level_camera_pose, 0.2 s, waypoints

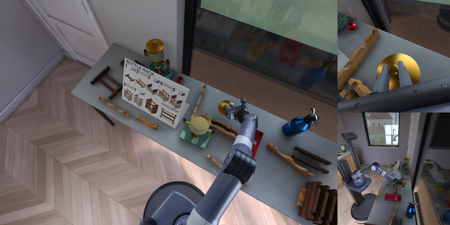R 321 1029 460, -23 67 71, 95 1 31, 20. Base. Camera 1934, -4 92 38, 100 4 0
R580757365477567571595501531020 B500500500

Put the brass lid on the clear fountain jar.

R577745360476567570595501532001
